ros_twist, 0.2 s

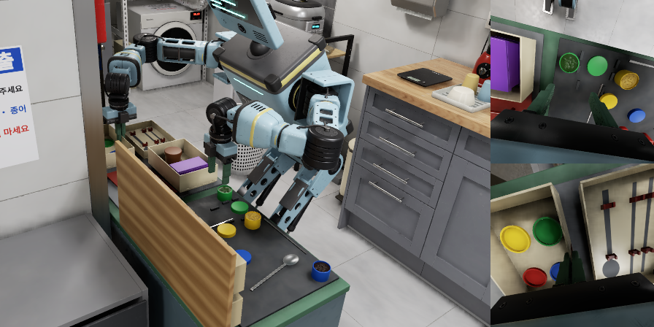R 542 -255 57, 0 0 -100, -100 0 0, 2. L 433 214 117, 0 0 -100, 0 100 0, 66. Base. Camera 1186 1276 903, -54 -68 -49, -80 59 8

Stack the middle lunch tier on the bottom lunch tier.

right_twist: {linear: {x: -0.007, y: 0.008, z: 0.045}, angular: {x: 0.00, y: 0.00, z: 0.00}}
right_gripper: {position: 0.000}
left_twist: {linear: {x: 0.000, y: 0.000, z: 0.000}, angular: {x: 0.00, y: 0.00, z: 0.00}}
left_gripper: {position: 0.066}
cmd_vel: {linear: {x: 0.000, y: 0.000}, angular: {z: 0.00}}
